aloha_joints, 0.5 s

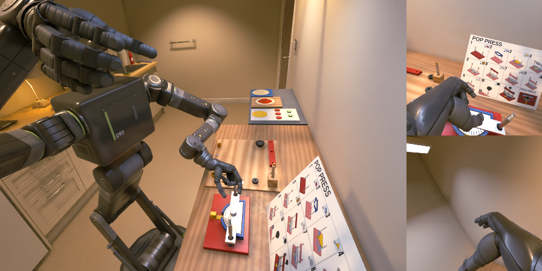R joints 116 54 -62 111 -132 96 -59, 492 -273 685, 85 35 -39, 45 -88 18, 96, tips 15 -12 123, 21 106 124, 4 106 125, -13 107 122, -28 104 102. L joints 52 32 -82 120 0 -88 144, 463 43 153, 49 -53 -69, -72 -69 2, 25, tips 15 -19 124, 15 -74 125, 6 -43 74, -10 -40 66, -22 -39 60. Torso joints 382. Base. Camera 693 -460 716, -47 73 -50, 87 49 -10
[0.912, 0.565, -1.439, 2.103, 0.008, -1.527, 2.519, 0.26, 0.015, -0.019, 0.124, 0.015, -0.074, 0.125, 0.006, -0.043, 0.074, -0.010, -0.040, 0.066, -0.022, -0.039, 0.060, 2.016, 0.938, -1.082, 1.939, -2.299, 1.674, -1.026, 1.00, 0.015, -0.012, 0.123, 0.021, 0.106, 0.124, 0.004, 0.106, 0.125, -0.013, 0.107, 0.122, -0.028, 0.104, 0.102, 0.382, 0.000, 0.000, 0.000]

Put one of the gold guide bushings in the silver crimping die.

[1.004, 0.951, -1.433, 2.345, 0.271, -1.172, 2.207, 0.26, 0.015, -0.019, 0.124, 0.015, -0.074, 0.125, 0.006, -0.043, 0.074, -0.010, -0.040, 0.066, -0.021, -0.039, 0.060, 2.016, 0.938, -1.082, 1.939, -2.299, 1.674, -1.026, 1.00, 0.015, -0.012, 0.123, 0.021, 0.106, 0.124, 0.004, 0.106, 0.125, -0.013, 0.107, 0.122, -0.028, 0.104, 0.102, 0.382, 0.000, 0.000, 0.000]
